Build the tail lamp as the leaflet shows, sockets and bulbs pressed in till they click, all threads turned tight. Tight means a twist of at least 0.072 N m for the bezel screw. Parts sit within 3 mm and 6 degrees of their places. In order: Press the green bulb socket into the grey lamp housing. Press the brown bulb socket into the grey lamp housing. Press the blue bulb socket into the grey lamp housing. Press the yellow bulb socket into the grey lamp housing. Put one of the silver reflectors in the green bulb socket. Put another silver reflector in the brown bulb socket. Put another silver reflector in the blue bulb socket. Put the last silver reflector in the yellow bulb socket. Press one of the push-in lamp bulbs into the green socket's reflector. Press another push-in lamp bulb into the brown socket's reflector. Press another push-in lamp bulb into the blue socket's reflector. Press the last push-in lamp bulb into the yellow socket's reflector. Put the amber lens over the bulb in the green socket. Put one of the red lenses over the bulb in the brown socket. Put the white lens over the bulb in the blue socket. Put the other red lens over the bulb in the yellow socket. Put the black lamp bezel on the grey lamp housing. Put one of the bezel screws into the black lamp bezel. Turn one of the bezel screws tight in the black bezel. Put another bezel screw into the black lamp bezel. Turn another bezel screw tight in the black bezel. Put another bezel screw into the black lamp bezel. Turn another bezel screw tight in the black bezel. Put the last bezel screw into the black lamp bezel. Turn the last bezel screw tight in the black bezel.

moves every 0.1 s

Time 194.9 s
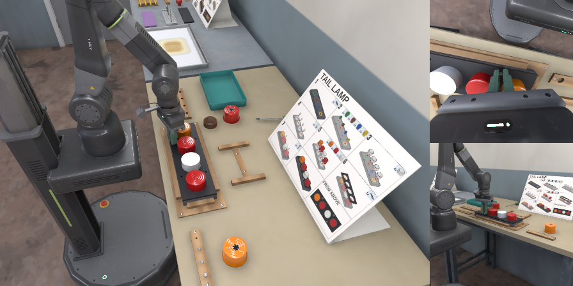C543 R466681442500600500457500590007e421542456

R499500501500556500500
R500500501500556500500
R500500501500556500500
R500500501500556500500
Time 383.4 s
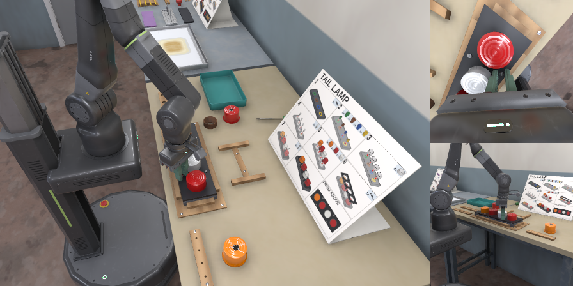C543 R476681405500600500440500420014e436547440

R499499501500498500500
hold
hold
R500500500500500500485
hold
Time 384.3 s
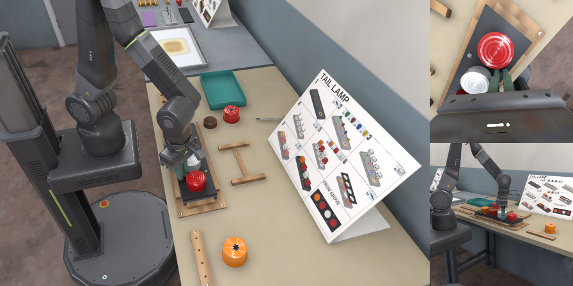C543 R476681404500600500440500420007e436547440

R499500501500504500500
R499499501500523500500
R499499501500544500500
R499499501500554500500
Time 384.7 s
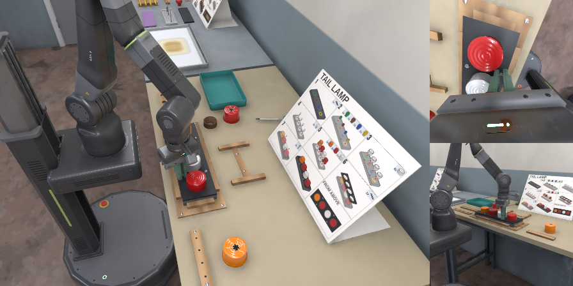C543 R476681404500600500412500453007e436547440

R500499501500556500500
R500499501500556500500
R500499501500556500500
R500499501500556500500
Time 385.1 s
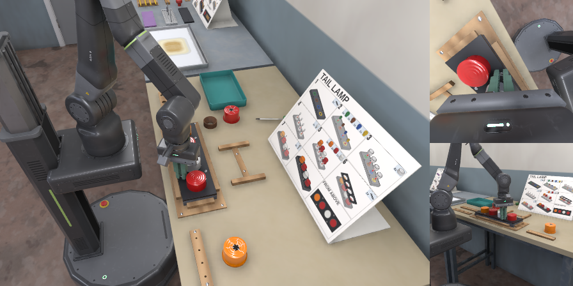C543 R475681404500600500406500534007e436547440

R500499501500556500500
R501499501500557500500
R501499501500557500500
R501499501500556500500
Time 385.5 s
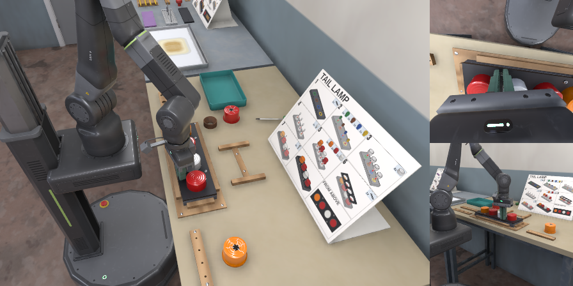C543 R475681405500600500463500593007e436547440

R501499501500556500500
R501499500500556499500
R501499500500556499500
R501499500500556500500
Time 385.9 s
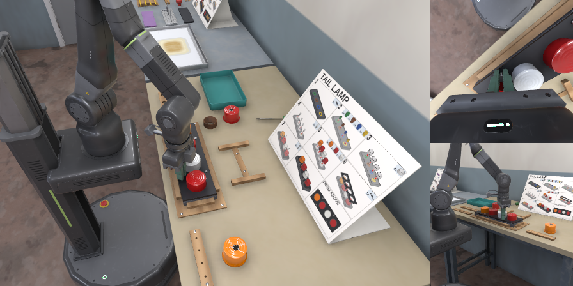C543 R475681405500600500544500590007e436547440

R501499500500556500500
R501499500500556500500
R501499500500557500500
R500499500500557500500
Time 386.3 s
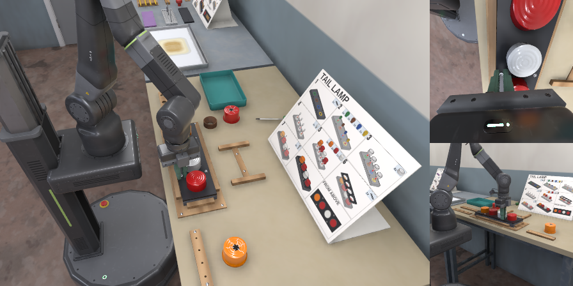C543 R475681405500600500596500527007e436547440

R500499499500556500500
R500499499500556500500
R500499499500556500500
R500500500500556500500
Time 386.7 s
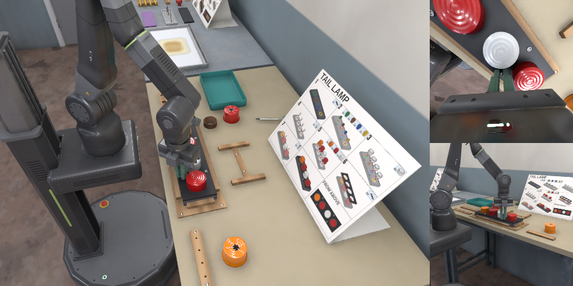C543 R476681405500600501585500447007e436547440

R499500500500556500500
R499500500500556500500
R499500500500556500500
R499500500500557501500
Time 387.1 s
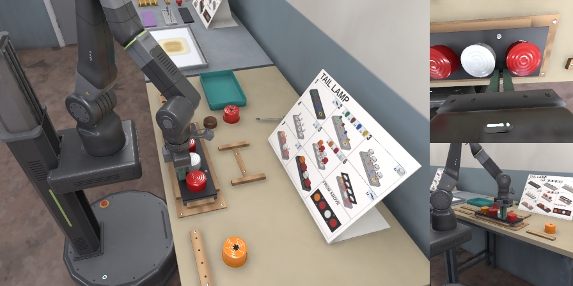C543 R476681404501600500518500402007e436547440

R499500500500553501500
R499500500500533500500
hold
R499499501500502500500
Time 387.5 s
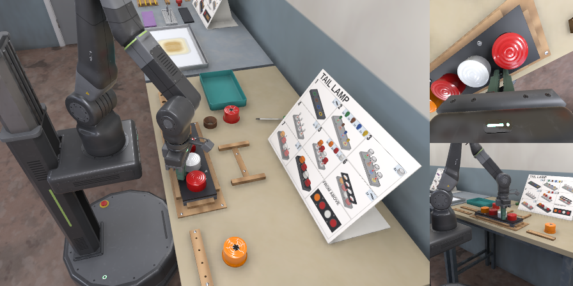C543 R476681404500600500478500403007e436547440

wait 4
R499499500
R498499500
hold
hold
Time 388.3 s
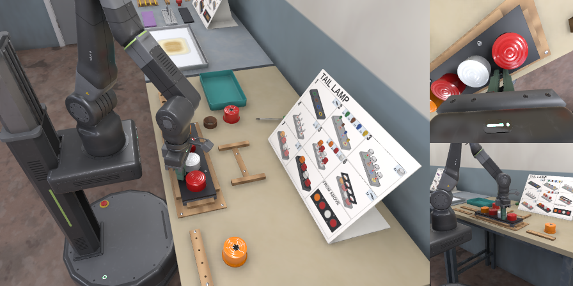C543 R475681404500600500477500403007e436547440

hold
R499499500500500500510
R499499500500500500507
hold
hold
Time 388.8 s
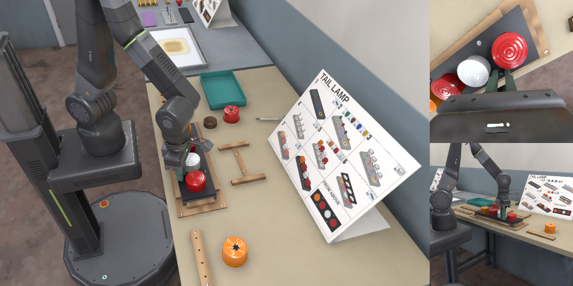C543 R475681404500600500477500403014e436547440

R500499501500487500500
R500499501500465500500
R500499501500450500500
R499499501500445500500
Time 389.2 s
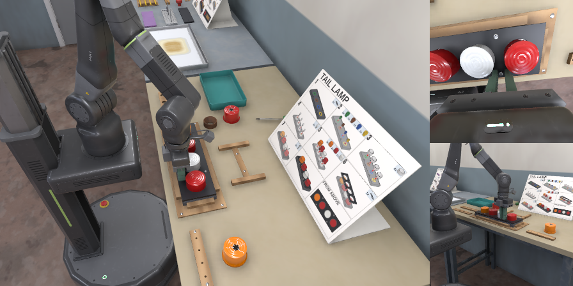C543 R475681404500600500531500405014e435547440

R499499501500444499500
R500499501500444499500
R500499500499444500500
R500500500499444500500
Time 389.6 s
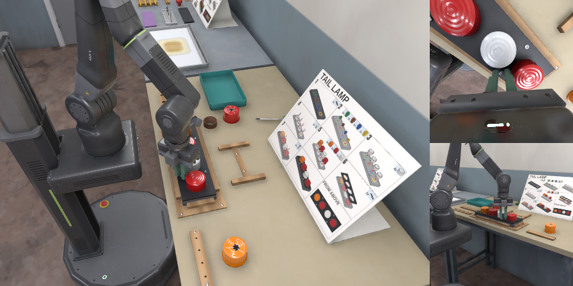C543 R475681404500600500591500460014e435547440

R499500501500444500500
R499500501500444500500
R499499501500444500500
R499499501500444500500
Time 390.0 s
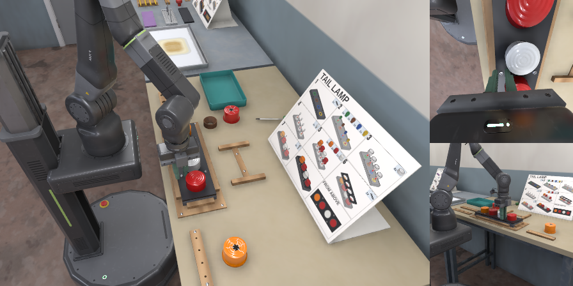C543 R475681404500600500591500541014e435547440

R500499500500444500500
R500500500500444500500
R500500501500444500500
R499500501500444500500
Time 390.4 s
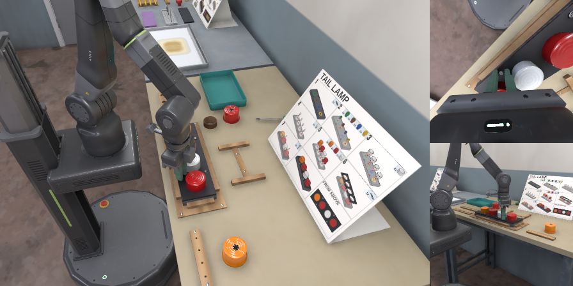C543 R475681404500600501531499595014e435547440

R499499500499444500500
R499499500499444500500
R500500501500444500500
R500500501500444500500
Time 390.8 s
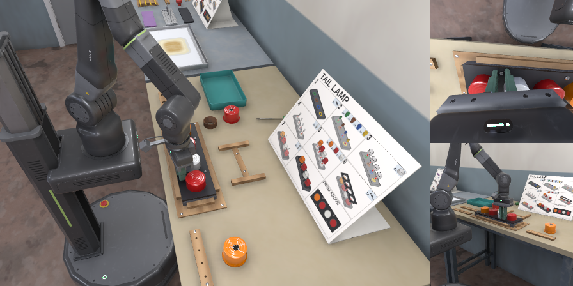C543 R475681404500600500450500587014e435547440

R500500501500444500500
R499499501500444500500
R499499500500444499500
R499500500500444499500
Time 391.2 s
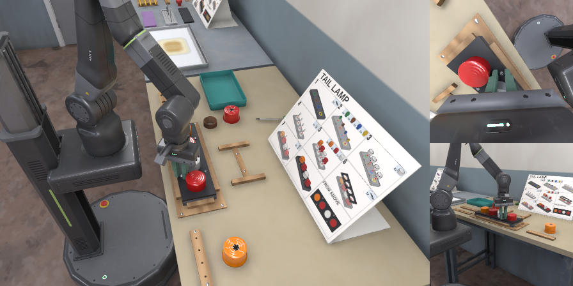C543 R475681404501600500402500521014e435547440

R500500501500444500500
R500500501499444500500
R500500501500444500500
R499500501500444500500
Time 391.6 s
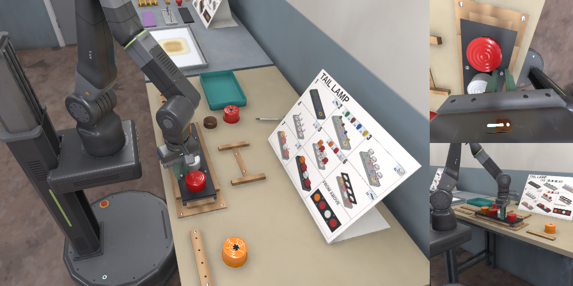C543 R475681405500600500419500441014e435547440

R499500500500456500500
R499500500500478499500
hold
hold
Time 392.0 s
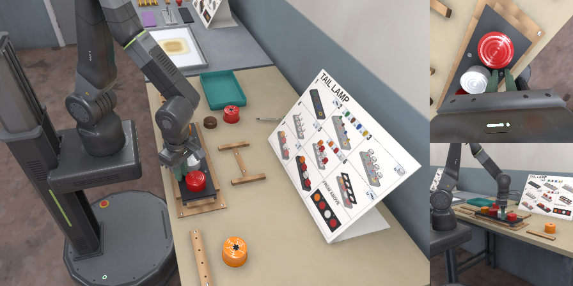C543 R475681404501600500440501420014e435547440

R500499501
hold
hold
hold
hold
R500500501500500500485
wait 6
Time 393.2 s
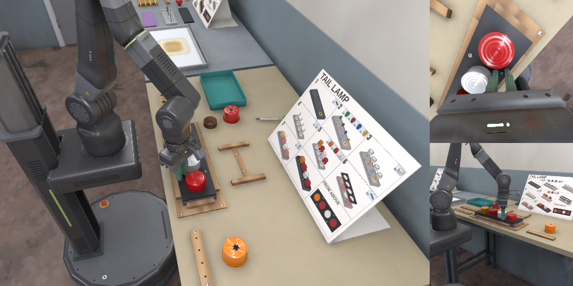C543 R476681404501600500440501420014e436547440

hold
hold
hold
R500499500500512500500
R500499500500532500500
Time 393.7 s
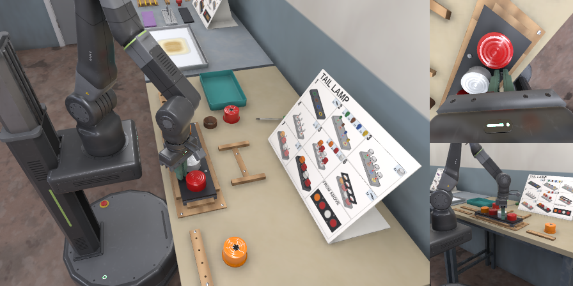C543 R476681404501600501434501424007e436547440

R500499500500546500500
R500499501500551500500
R500499501500552501500
R500499501500552501500
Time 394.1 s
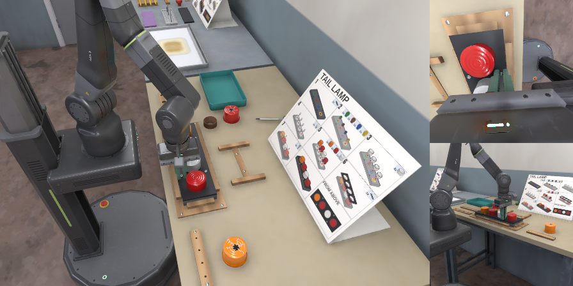C543 R476681404500600500401500487007e436547440

R500499501500552500500
R500499501500552500500
R500499501500551500500
R501499501500551500500
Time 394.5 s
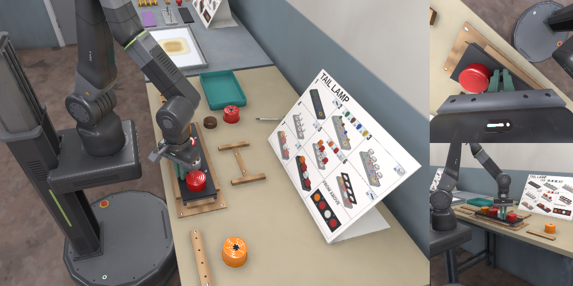C543 R475681404500600500420500560007e436547440

R501499501500552500500
R501499500500552500500
R501499500500552500500
R501499500500552499500
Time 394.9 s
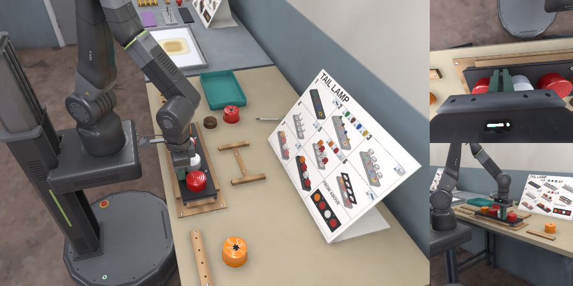C543 R475681404500600500485500599007e436547440

R501499500500552499500
R501499500500552500500
R501499500500552500500
R501499500500552500500
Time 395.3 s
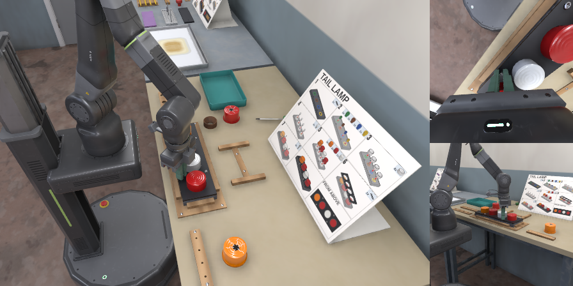C543 R475681405500600501558500581007e436547440

R501499500499551500500
R501499500499551500500
R501499499500552499500
R501499499500552499500
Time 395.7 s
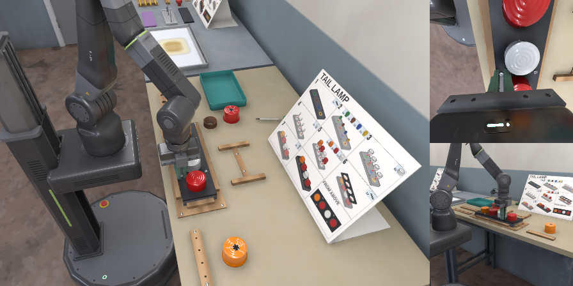C543 R475681405500600501598500518007e436547440

R500499499499552500500
R500499499499552500500
R500499499500552500500
R500499500500552500500
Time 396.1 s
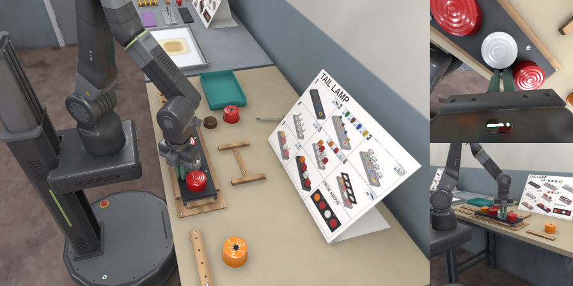C543 R476681405500600501583501444007e436547440

R500499500499540500500
R500499500499520500500
R500499500500506499500
hold
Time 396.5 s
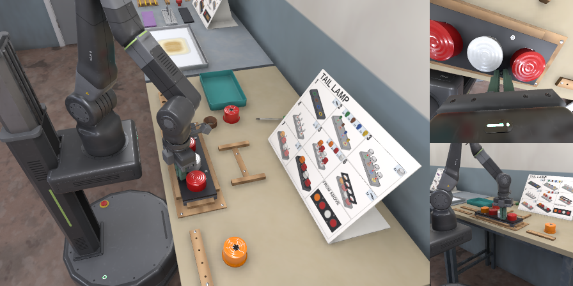C543 R475681404500600500557500418007e436547440

hold
R500499500499500500510
R500499500499500500507
hold
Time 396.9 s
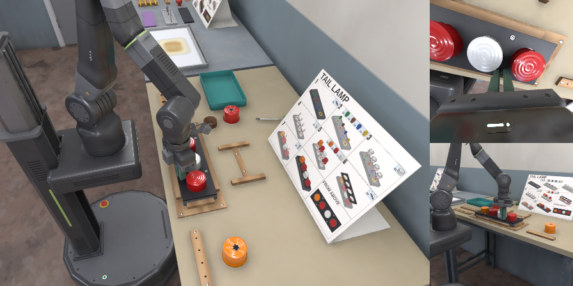C543 R475681404500600500557500418007e436547440

hold
hold
hold
R499499501500487500500
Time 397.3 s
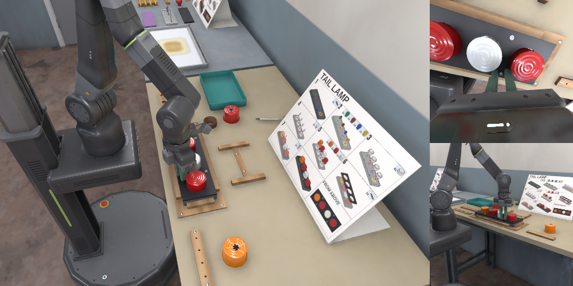C543 R476681404500600500557500418014e436547440

R499499501500465500500
R500499501500450500500
R500499501500445500500
R499499501500444500500
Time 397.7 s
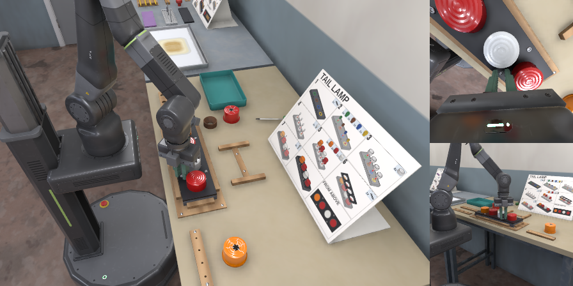C543 R476681404500600500595500468014e435547440

R499500501500444500500
R500500500500456500500
R500500500500479500500
R499499501500495500500
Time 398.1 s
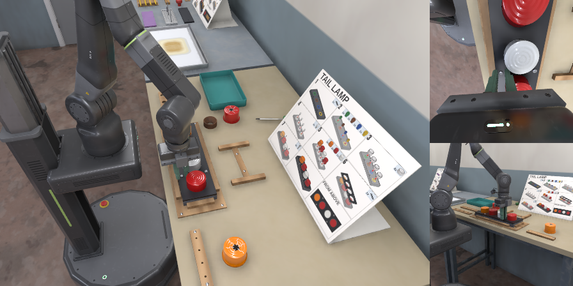C543 R476681404500600500596500528014e435547440

R499499501
hold
R500500500500500500485
hold
hold
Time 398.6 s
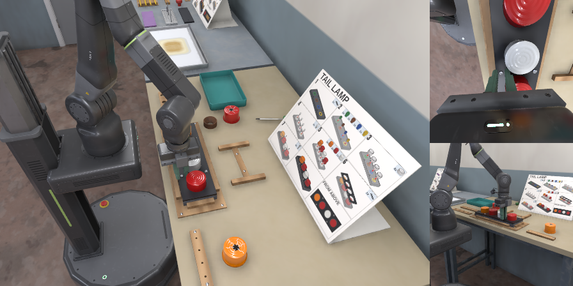C543 R476681404500600500596500529014e435547440

hold
hold
hold
R500499501500512500500
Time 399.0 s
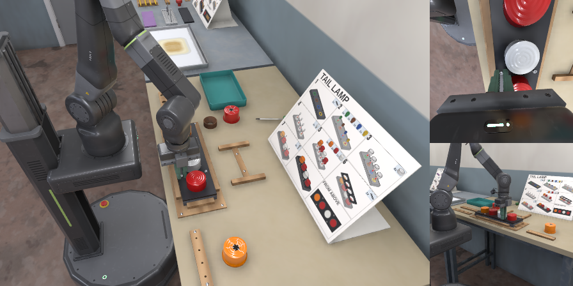C543 R476681404500600500596500528007e436547440

R499500501500533500500
R499500501500547500500
R499500501500552500500
R499500501500553500500
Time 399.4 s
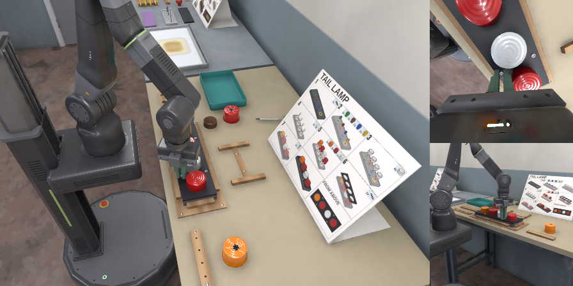C543 R475681404500600500595500469007e435547440

R499500500500554500500
R499500500500544500500
R499500501500526500500
R500500501500512500500
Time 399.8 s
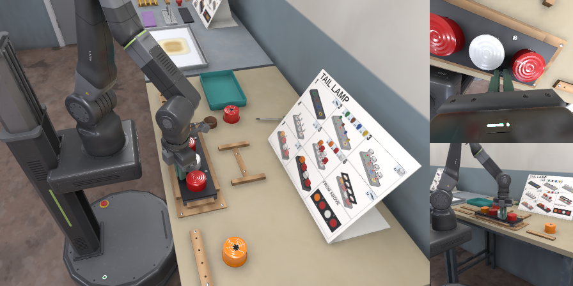C543 R475681404500600500560500420007e435547440

hold
hold
R500500501500500500510
R500500501500500500508
hold
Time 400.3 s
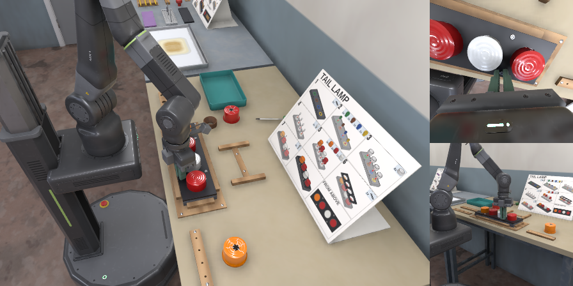C543 R475681404500600500557501418007e435547440

hold
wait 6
R499500500
hold
hold
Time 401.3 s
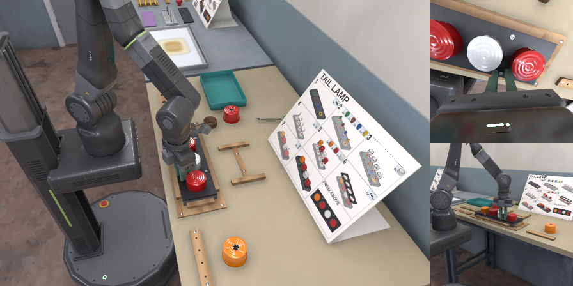C543 R475681404500600501557501418015e436547440

R499499501
hold
R499497501
R499487500
R500474500499500500540
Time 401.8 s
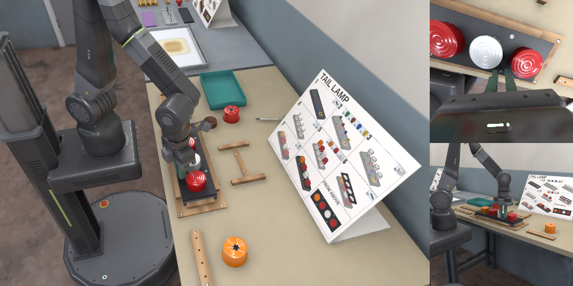C543 R475677404500600500557500418015e433546441

R499460501499500500540
R499452501500500500540
R499451501500500500540
R500455500500500500540
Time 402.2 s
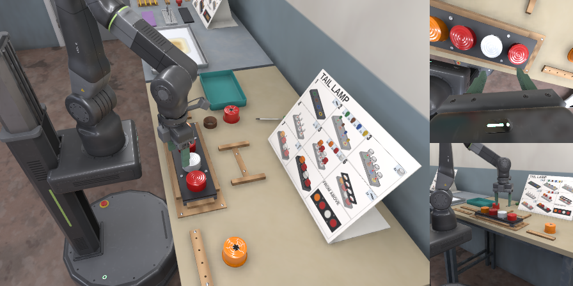C543 R475657404500600500557500418078e418542447

R500464501500500500540
R500475501501500500521
R500488501
R500497500500500500500
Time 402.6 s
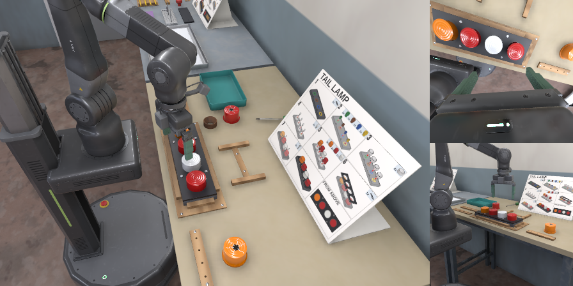C543 R475649404500600501557500418109e412541450

R500500500
hold
hold
hold
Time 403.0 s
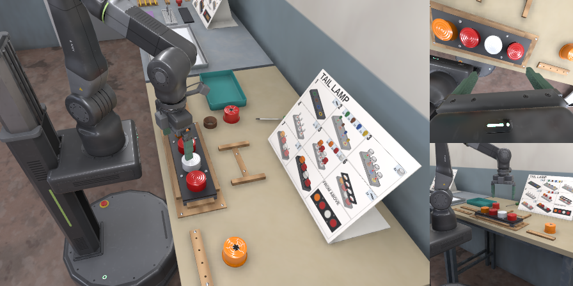C543 R475649404500600500557500418109e411541451

hold
hold
hold
hold
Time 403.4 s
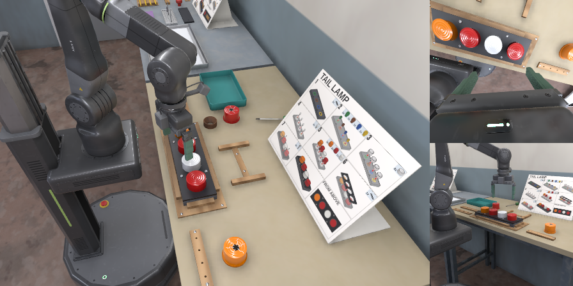C543 R475649404500600500557500418109e411541450

done
